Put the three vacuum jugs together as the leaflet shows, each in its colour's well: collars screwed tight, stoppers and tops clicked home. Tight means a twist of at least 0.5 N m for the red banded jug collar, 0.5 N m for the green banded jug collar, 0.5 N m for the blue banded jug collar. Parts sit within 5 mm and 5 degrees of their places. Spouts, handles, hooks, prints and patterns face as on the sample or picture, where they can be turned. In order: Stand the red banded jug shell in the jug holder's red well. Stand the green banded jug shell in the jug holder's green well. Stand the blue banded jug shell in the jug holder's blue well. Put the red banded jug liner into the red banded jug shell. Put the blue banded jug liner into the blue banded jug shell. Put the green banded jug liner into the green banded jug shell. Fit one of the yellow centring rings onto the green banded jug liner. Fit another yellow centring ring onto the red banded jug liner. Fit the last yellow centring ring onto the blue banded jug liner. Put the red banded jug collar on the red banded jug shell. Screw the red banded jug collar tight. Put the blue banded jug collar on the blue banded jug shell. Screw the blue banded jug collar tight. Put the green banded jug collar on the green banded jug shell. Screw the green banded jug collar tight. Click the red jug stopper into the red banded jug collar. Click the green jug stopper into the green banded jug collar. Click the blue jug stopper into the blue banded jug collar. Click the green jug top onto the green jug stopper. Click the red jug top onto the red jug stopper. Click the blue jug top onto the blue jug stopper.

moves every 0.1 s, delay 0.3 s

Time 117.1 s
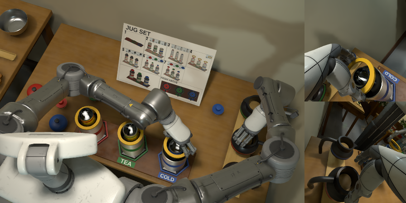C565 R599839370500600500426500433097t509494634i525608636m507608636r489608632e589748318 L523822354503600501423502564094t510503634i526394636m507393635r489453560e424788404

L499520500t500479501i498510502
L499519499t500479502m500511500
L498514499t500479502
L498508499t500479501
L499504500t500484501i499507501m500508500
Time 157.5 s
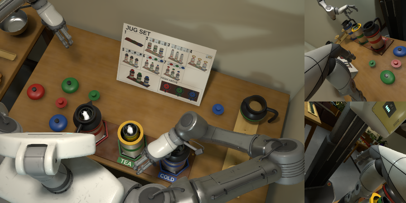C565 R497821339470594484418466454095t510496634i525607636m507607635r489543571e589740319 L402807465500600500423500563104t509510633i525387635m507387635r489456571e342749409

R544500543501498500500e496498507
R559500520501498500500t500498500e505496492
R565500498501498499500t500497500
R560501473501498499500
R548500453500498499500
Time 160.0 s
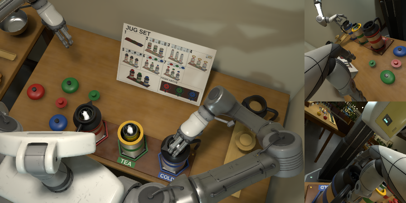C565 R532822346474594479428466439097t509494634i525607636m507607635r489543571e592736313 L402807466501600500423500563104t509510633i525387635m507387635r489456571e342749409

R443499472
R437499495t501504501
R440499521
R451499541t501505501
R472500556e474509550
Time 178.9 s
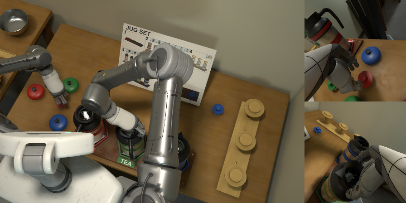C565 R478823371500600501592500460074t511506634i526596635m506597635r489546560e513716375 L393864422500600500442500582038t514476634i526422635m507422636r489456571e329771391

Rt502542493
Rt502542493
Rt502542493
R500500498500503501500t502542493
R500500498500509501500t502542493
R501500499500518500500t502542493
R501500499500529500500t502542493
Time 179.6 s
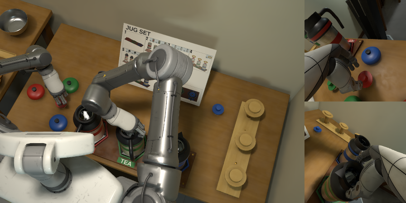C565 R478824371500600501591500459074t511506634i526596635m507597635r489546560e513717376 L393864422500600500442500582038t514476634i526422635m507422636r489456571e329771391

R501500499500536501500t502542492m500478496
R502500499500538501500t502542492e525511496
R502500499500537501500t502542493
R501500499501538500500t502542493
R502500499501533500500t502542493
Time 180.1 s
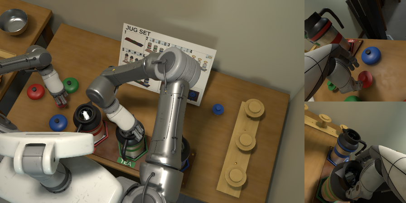C565 R478824371500600500564500423074t511506634i526596635m507597635r489546560e523721374 L393864422500600500442500582038t514476634i526422635m507422636r489456571e329771391

R502500499500524501500t502542493
R501500499500515501500t500522499i498489500m500489499
R501499499t500501500i500500501m500499500
Rt500499500i500501500m500501500
hold
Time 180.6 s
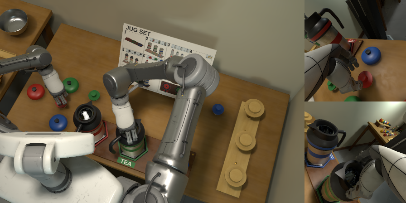C565 R479824371500600500514500401074t511506634i526596635m507597635r489546560e534725371 L393864422500600500442500582038t514476634i526422635m507422636r489456571e329771391

Ri500501500m500501500
Rt500499500
Rt499496500i500504500m500504500
Rt499492500i500507500m500508500r500498505
R500497498t499492500i499510500m500511500r500499506
R500493497i499506500m500506500r501499506
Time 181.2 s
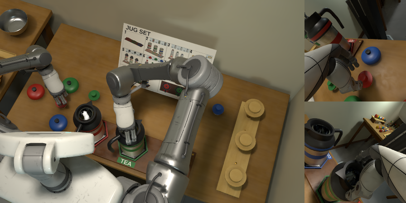C565 R479824371500600500511500401082t511502634i527600636m507601635r489546560e535725371 L393864422500600500442500582038t514476634i526422635m507422636r489456571e329771391

R500487495499498500500t500499500i499501500m500501500r501499506
R500481491497496500500i500498500m500498500
R500477484494493499500i500498500m500497500r500499503
R499475477492490498500
R498479470489486497500
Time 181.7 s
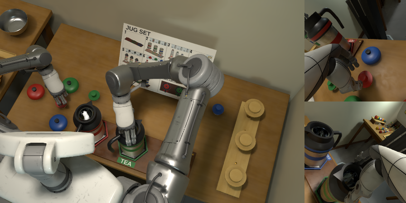C565 R479819369500600499514499401098t510495634i526608636m507609635r490544570e535721370 L393864422500600500442500582038t514476634i526422635m507422636r489456571e329771391

R498487466487484496500
R498497465487484495500
R498508467489485495500
R498516473491487496500
R499520480493491497500
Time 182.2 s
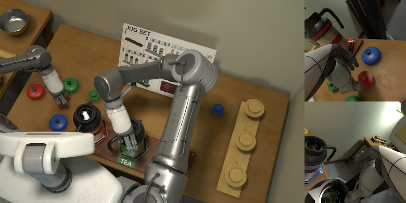C565 R478811354508598480537479409096t510495634i526607636m507607635r489543571e528720373 L393864422500600500442500582038t514476634i526422635m507422636r489456571e329771391

R499518486495494497500
R500514491
R500508495499498499500
R500503497500499500500
hold
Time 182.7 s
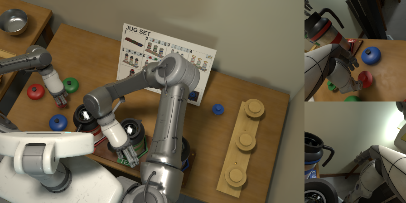C565 R477820344517594471548466419096t510495634i526607636m507607635r489543571e518730376 L393864422500600500442500582038t514476634i526422635m507422636r489456571e329771391

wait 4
R501500499
hold
hold
R501499499
hold
R500499499
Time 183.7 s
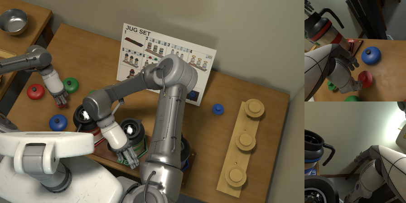C565 R478821344518594471549466420096t510495634i526607636m507607635r489543571e518731376 L393864422500600500442500582038t514476634i526422635m507422636r489456571e329771391

R494499502
R487499507500501500500
R479499520500502500500e481502504
R476500534500503500500
R486501550500504500500
R501501558500504500500
R524500555501504500500
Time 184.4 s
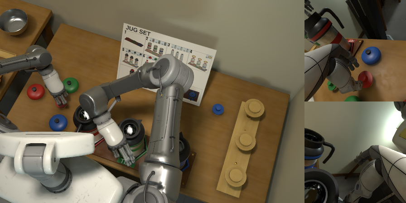C565 R471820350517594471547466419094t510497634i526607636m507607635r489543571e511732377 L393864422500600500442500582038t514476634i526422635m507422636r489456571e329771391

R544500544501504500500
R559500522502505500500t500497499
R564500499502504500500
R557500473501504500500e550486487
R544499454500504500500e546485485
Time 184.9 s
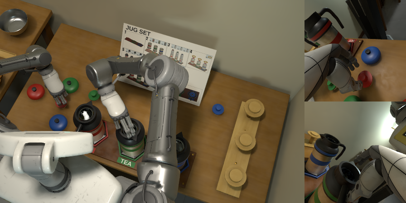C565 R480821377515594468541465416095t510496634i526607636m507607635r489543571e518733376 L393864422500600500442500582038t514476634i526422635m507422636r489456571e329771391

R523499440500505499500
R501500434500505499500t500503501
R475499439499505500500t500504501
R455499450498504500500
R440499472498504500500t501504502
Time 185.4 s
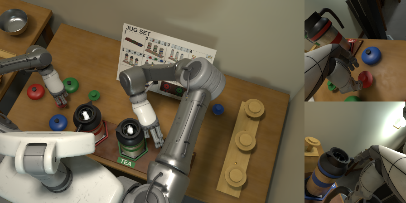C565 R502821358512594469534467412099t509492633i526607636m507607635r489543571e540726369 L393864422500600500442500582038t514476634i526422635m507422636r489456571e329771391

R434500495499505500500t501504501e454516516
R439500520500505501500
R451500539500505501500
R473500554500505501500
R496500561500504501500t499496499
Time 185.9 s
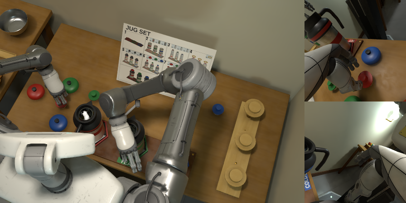C565 R476821343511594467527466410093t510498635i526607636m507607635r489543571e523733375 L393864422500600500442500582038t514476634i526422635m507422636r489456571e329771391

R522500557501504501500t499495499
R542501546501505501500t499494499
R557501524501505500500
R563500502501504499500t499496499
R558499476501504500500e549484485
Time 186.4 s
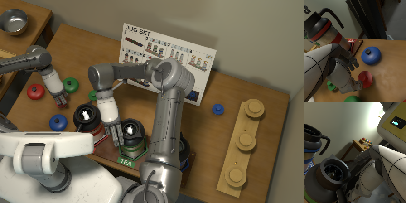C565 R471821371507594466519465408093t510498634i526607636m507607635r489543571e520737375 L393864422500600500442500582038t514476634i526422635m507422636r489456571e329771391

R547499456501504500500e550483481
R525499441500504499500t500501500
R502499435500504499500t500503501
R477499439499504500500
R457499450499504500500t501505501
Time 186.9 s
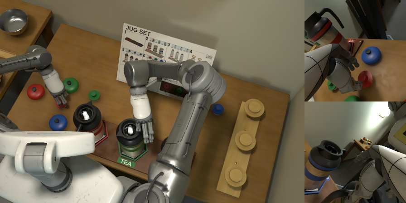C565 R498822364504594467512467407099t509491633i526607636m507607635r489543571e545730367 L393864422500600500442500582038t514476634i526422635m507422636r489456571e329770391

R442500472t501506501
R436500493e452516521
R440499519t501503501e447513520
R452499539
R473500554
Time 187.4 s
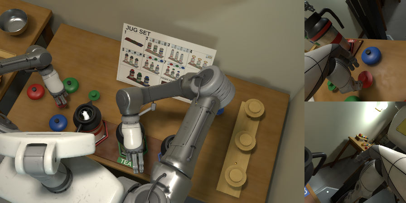C565 R480822341503594467506466406095t510496634i526607636m507607635r489543571e536735371 L393864422500600500442500582038t514476634i526422635m507422636r489456571e329771391

R495500561t500498500
R521500558t499496499
R542500547
R558501527t499495499
R565500505t499496499
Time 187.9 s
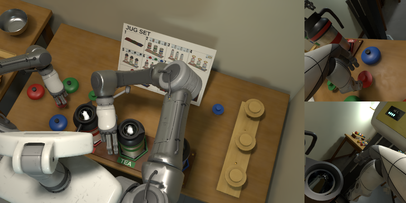C565 R465822365502594465506465407091t510500635i526607636m507607635r489543571e522739375 L393864422500600500442500582038t514476634i526422635m507422636r489456571e329770391

R561500479t499496499e545485485
R550500459t500498499
R531499449
R513498450t500502500
R501499461
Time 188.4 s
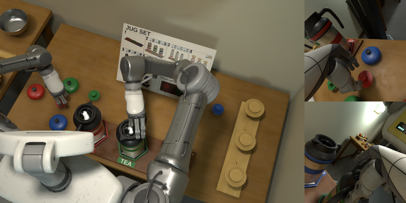C565 R494823370502594466507466406098t509493633i526607636m507607635r489543571e542733368 L393864422500600500442500582038t514476634i526422635m507422636r489456571e329771391

R496499475t501504501
R497499487
Rt501504501
Rt501504501
Rt501504501
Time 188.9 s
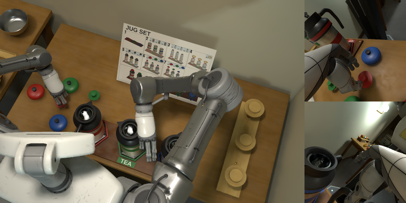C565 R498822351502594467507467406098t509493633i526607636m507607635r489543571e550731364 L393864422500600500442500582038t514476634i526422635m507422636r489456571e329771391

Rt501504501
hold
R500498499
R500495499t500503501
R499490499
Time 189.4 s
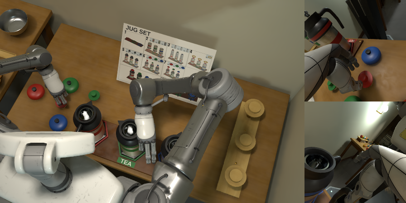C565 R498822350502594466506466406096t510495633i526607636m507607635r489543571e550731364 L393864422500600500442500582038t514476634i526422635m507422636r489456571e329771391

R498484500501500500500
R494481504504500500500t500501500
R489481510506500501500t500498500
R483485516509499501500e489482505
R479492520511499501500e483485508
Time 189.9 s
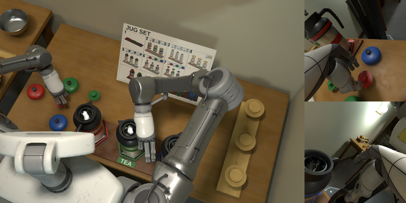C565 R497818351502594467506467406093t510498634i526607636m507607635r489543571e550726364 L393864422500600500442500582038t514476634i526422635m507422636r489456571e329771391

R476499522512500501500
R475506522513500501500
R478513520512500501500
R481519517511500501500
R486522513508500501500i500498500m500497500
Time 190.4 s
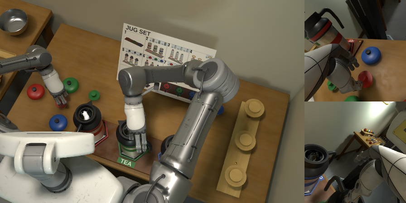C565 R487814362502599485507484401095t510496634i526607636m507607635r489543571e542720367 L393864422500600500442500582038t514476634i526422635m507422636r489456571e329771391

R492521507505500501500t501504500i500495500m500493500
R497517502503500501500t501508500i500492500m500490500
R499512500t501509499i500490499m500490500
R500507499t501508499i500490499m500490500
Rt499496500i500497500m501500500
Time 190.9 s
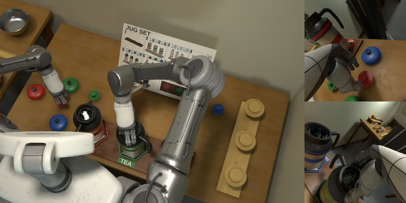C565 R479824370501600499508499400088t510499635i526602636m507602635r489543571e536726371 L393864422500600500442500582038t514476634i526422635m507422636r489456571e329771391

R500501499t500518501i499493501m500491499r500500499
Rt503540496i499484500m500482497r500500497
Rt504555488i498474497m499473494
Rt504552488i498473497r500500497
Rt504552488i498471497m500471494r500500497
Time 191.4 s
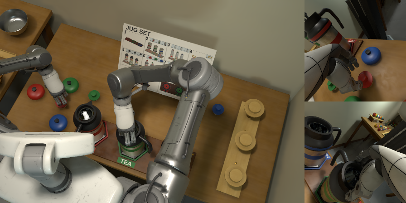C565 R479827370500600499508499400076t511504635i526595636m507597635r489543570e536727371 L393864422500600500442500582038t514476634i526422635m507422636r489456571e329771391

R501500498501504500500t504552488r500500497
R501500498501512500500t504552488r500500497
R502500498500524500500t504552488r500501497
R502500498500535500500t504553487r500501497
R502500498500543500500t504553487i496473497
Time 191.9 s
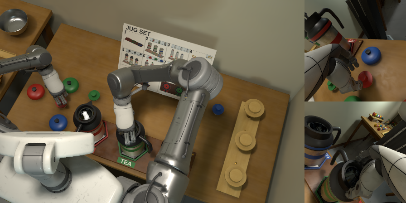C565 R478827370500600500503500400074t511505634i527595636m508596635r489543565e537727370 L393864422500600500442500582038t514476634i526422635m507422636r489456571e329771391

R502500497501548500500t504553487r500501498e541501477
R502500497501546500500t504553488
R502500497500540500500t504553488r500501499
R501500497500530500500t504553488m499472494r500502499
R501500497501519500500t504553488
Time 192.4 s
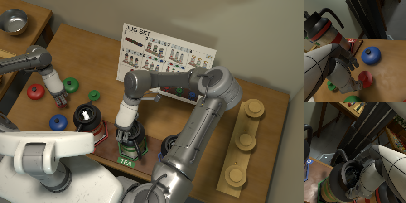C565 R478827370501600500439500421074t511505634i526595636m507596635r489545561e555728361 L393864422500600500442500582038t514476634i526422635m507422636r489456571e329771391

R501500497501513500500t504553488
R501500498500511500500t504553488
R501500498500510500500t504553488
R501500497500511500500t504553488
R501500497500511500500t504553488
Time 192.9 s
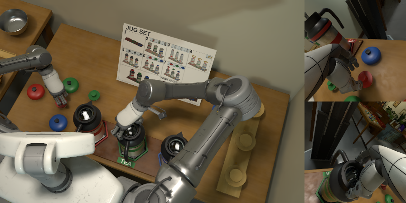C565 R478827370500600500412500452074t511505634i526595636m507596635r489547560e562728355 L393864422500600500442500582038t514476634i526422635m507422636r489456571e329771391

R501500497500511500500t504553488
R501500497500510500500t504553488
R501500497500508500500t504553488
R501500497500506499500t504553488
R501499498500500500500t504553488
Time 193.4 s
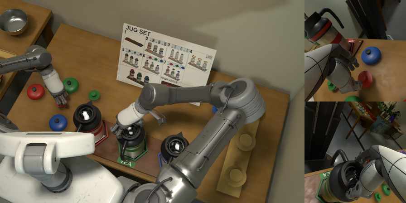C565 R478827370500600500405499467074t511505634i527594636m508596635r489547560e565727353 L393864422500600500442500582038t514476634i526422635m507422636r489456571e329771391

Rt504553488
Rt504553488
R500499498t504553488
Rt504553488
Rt504553488
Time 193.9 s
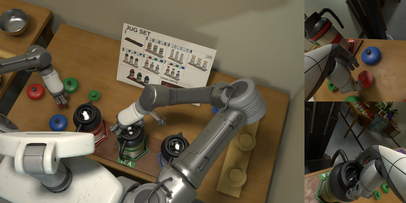C565 R478827370499600500405499468074t511505634i527594636m507595635r489547560e565727353 L393864422500600500442500582038t514476634i526422635m507422636r489456571e329771391

Rt503541494i497479499m500479497
Rt500514500i499493500m500493500
R501498498t500499500i500501500m499500500
Rm499500500
Ri500501500m500501500
Rt500501500i500501500
Rt500499500i500503500m501502500
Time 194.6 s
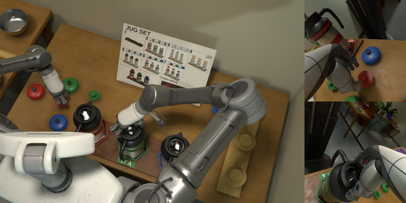C565 R478826370499600500405499469078t511502634i527596636m507597635r489547560e565727353 L393864422500600500442500582038t514476634i526422635m507422636r489456571e329771391

Rt499495500i499507500m500506500r500498503
Rt499491500i499509500m500511500r500497507
Rt499494500i499507500m500508500r500497507
Rt500498500m500503500r500499506
Rt500501500r500500504 L501501499
Rt500501500r500500503 L501504499
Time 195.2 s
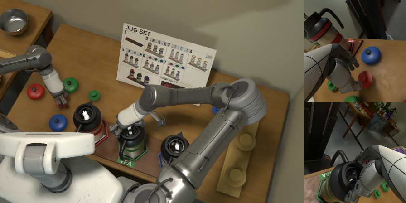C565 R478826370499600500405499470097t509494634i526606636m507608636r489544566e565726353 L393864422500600500442500582038t514476634i526422635m507422636r489456571e329771391

Rm500499500 L501509499
L500514499t500499500i500502500m500503500
Rr500500501 L500516498500501500500t501495500i500505500m500506500
L500515498t501492500i500508500m500509499
L500511499t502490500i500510500m500506499
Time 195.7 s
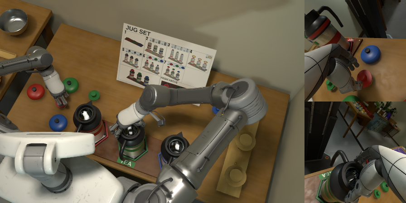C565 R478826370499600500405499470096t509495634i526607636m507607636r489544571e565726353 L393868422500600500442500581037t514476634i526422635m507423636r489456571e331773391

L501507499t500497500i500505500m500505500
Lt500498500i500505500m500504500
Li499502500m501500500
Lt500494498i499503499m500501499r500500498
Lt500493498r500500497
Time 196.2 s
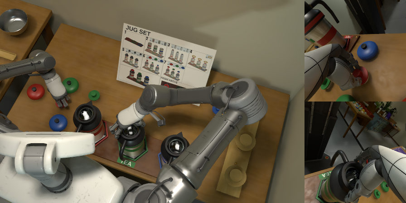C565 R478826370499600500405499470096t510495634i526607636m507607636r489544571e565726353 L393874422500600500443500582019t516468634i526432636m507433635r489456571e333777391

Lt501492498i500505499m499503499r500500497
Lt500492498r500500497
Lt500492498i499506498m500504499r500500497
Lt500491498m500503499r500500497
R501496499 L501495498t500491498i499506498r500499497
